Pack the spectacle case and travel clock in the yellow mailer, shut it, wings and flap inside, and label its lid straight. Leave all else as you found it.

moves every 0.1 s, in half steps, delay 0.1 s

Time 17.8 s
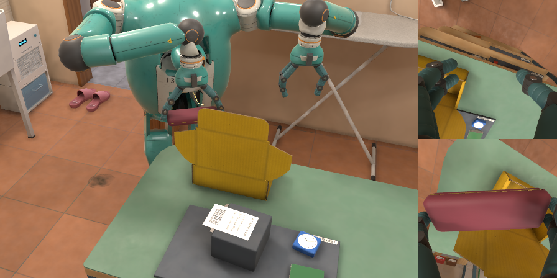C536 R494667505502599486598500518126t500416640i512583641m488582641e419622508 L571656517500600500600500494079t500548646i512452647m488452647e615626571

B504539467
B503538467
B503537468
B503536468
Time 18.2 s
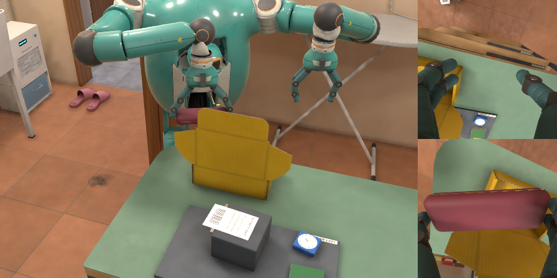C536 R500667506501599486600500509126t500416640i512583641m488582641e426622516 L578657510500600500599500484079t500548646i512452647m488452647e627626560

B503535469
B503535470
B503534471
B503533471
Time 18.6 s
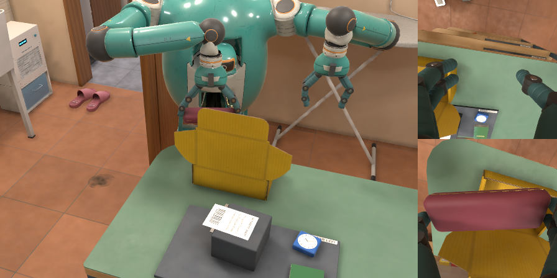C536 R506667505500599486600500499126t500416640i512583641m488582641e433622523 L584657503500600500597500475079t500548646i512452647m488452647e637626548

B503532472
B503531473
B503530475
B502529475
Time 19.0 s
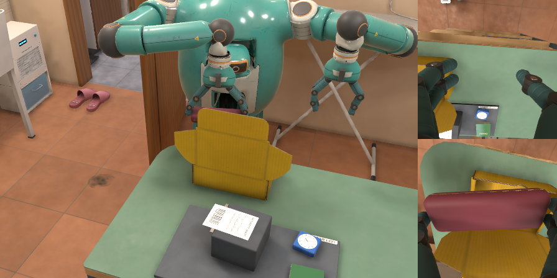C536 R511667505499599486600500491126t500416640i512583641m488582641e440622528 L588657495500600500594500467079t500548646i512452647m488452647e645626536

B502528476
B502526477
B502525478
B502524479
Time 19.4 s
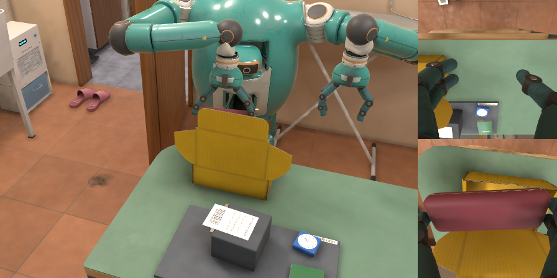C536 R515667504498599486599500484126t500416640i512583641m488582641e446622532 L592657489500600500592500460079t500548646i512452647m488452647e651626526

B502523481
B502521482
B502520483
B501519484
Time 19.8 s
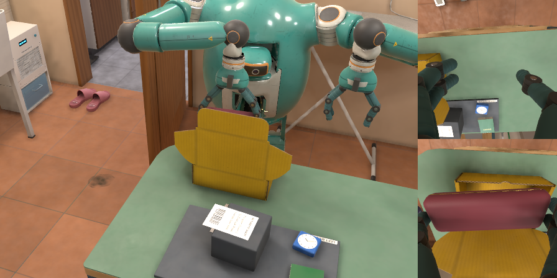C536 R519667503497599487598500478126t500416640i512583641m488582641e451622535 L595657484500600500589500455079t500548646i512452647m488452647e656626517

B501517485
B501516486
B501514487
B501513489
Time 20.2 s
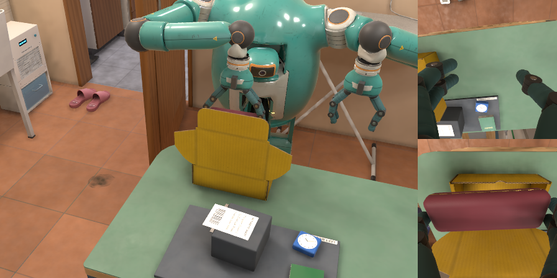C536 R522667502496599487597500474126t500416640i512583641m488582641e455622537 L596657480500600500587500451079t500548646i512452647m488452647e659626511

B501511490
B501510492
B500508493
B500507494
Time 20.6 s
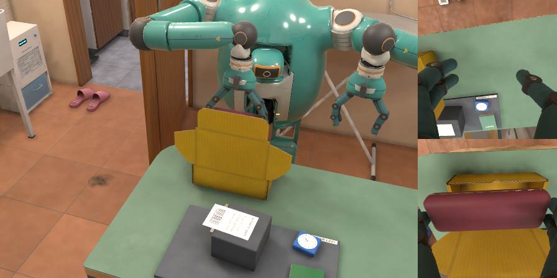C536 R523667501496599487596500471126t500416640i512583641m488582641e458622538 L597657477500600500586500448079t500548646i512452647m488452647e661626507

B500505495
B501504497
hold
hold
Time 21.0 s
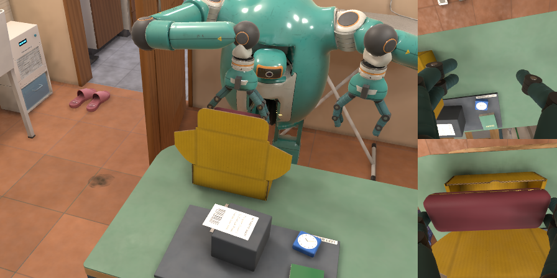C536 R524667501496599487595500470126t500416640i512583641m488582641e459622539 L598656476500600500585500447079t500548646i512452647m488452647e661626505

hold
hold
hold
hold
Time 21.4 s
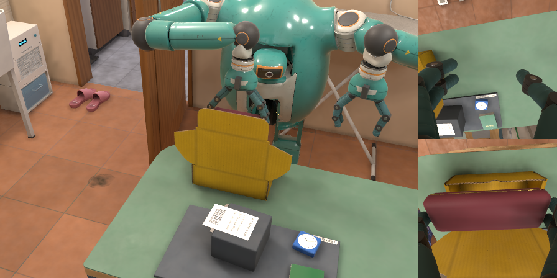C536 R524667501496599487595500470126t500416640i512583641m488582641e459622539 L598656476500600500585500447079t500548646i512452647m488452647e661626505

B502500500
B511500498
B521500496
B524500495
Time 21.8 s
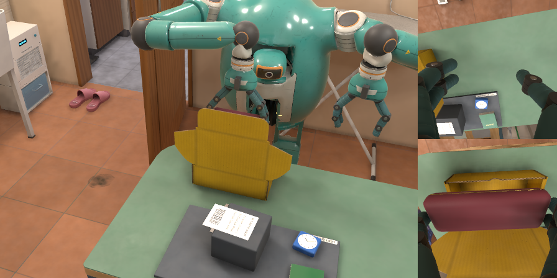C536 R522667498495599486595500470126t500416640i512583641m488582641e457622535 L596656472500600500585500447079t500548646i512452647m488452647e659626500

B515500497
hold
hold
hold
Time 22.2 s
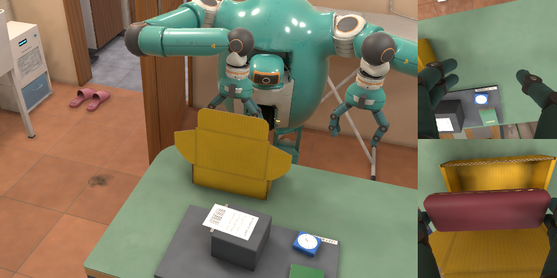C536 R520667494495599487595500469126t500416640i512583641m488582641e455622532 L594656468500600500584500447079t500548646i512452647m488452647e658626496

hold
hold
hold
hold
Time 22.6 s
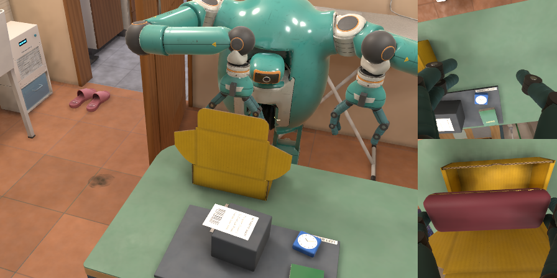C536 R520668494496599487595500469126t500416640i512583641m488582641e456622532 L594657467500600500584500446079t500548646i512452647m488452647e658626496

hold
hold
R503534468 L476524463e479488487
R506564438500502500500 L453548429e457478474
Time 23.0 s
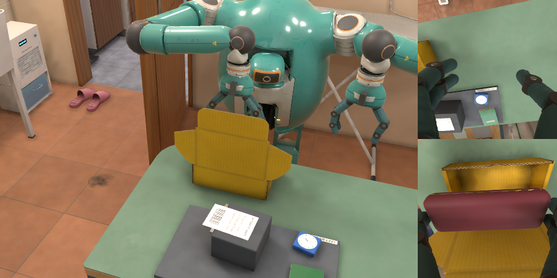C536 R521670492496599487595500469126t500416640i512583641m488582641e456623531 L592658465500600500584500446079t500548646i512452647m488452647e656625495

R505570436 L443558413e441488466
R504554448 L443556413e431510463
R504528470 L442554415
L443556418497500501500
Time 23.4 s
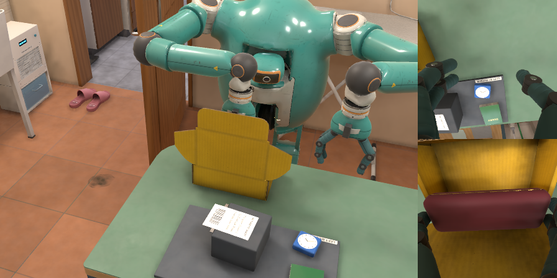C536 R522681481495599487595500468126t500416640i512583641m488582641e461629528 L579671447500600501584500446079t500548646i512452647m488452647e641626487

L442556415
L442556415
L446554421
L449548427
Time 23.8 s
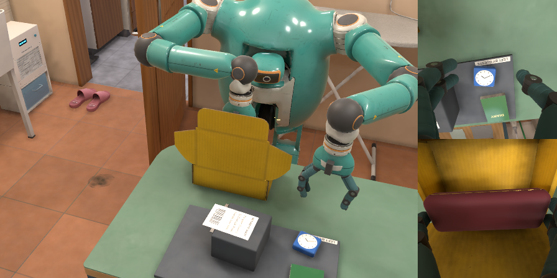C536 R522681480495599487595500468126t500416640i512583641m488582641e461629528 L567682430500600501584500446079t500548646i512452647m488452647e620632482

L457540438
L468532453497500501500
L482518473
L494506490
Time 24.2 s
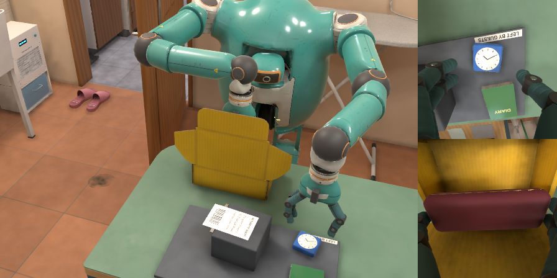C536 R522681481496599487595500468126t500416640i512583641m488582641e461629528 L560689420500600501584501446079t500548646i512452647m488452647e602633482

hold
hold
R496528494500498500500
R496556487
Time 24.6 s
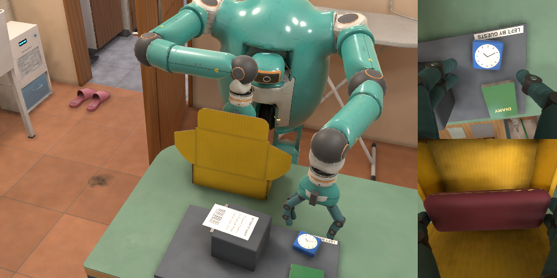C536 R522683480496599487595500469126t500416640i512583641m488582641e461631528 L560689420500600500584500446079t500548646i512452647m488452647e601633482

R495566488500498500500
R496562491
R496562494
R498558495 L500500500
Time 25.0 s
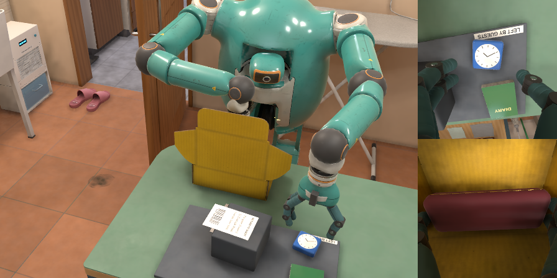C536 R521697478496599487595500470126t500416640i512583641m488582641e462639528 L560689420500600500584500446079t500548646i512452647m488452647e602633482

R498546495
R498532495t500506503i500495503m500496502
R499516497t500502501i500498501m500499501
R501504498t500499499i500501499m500501499
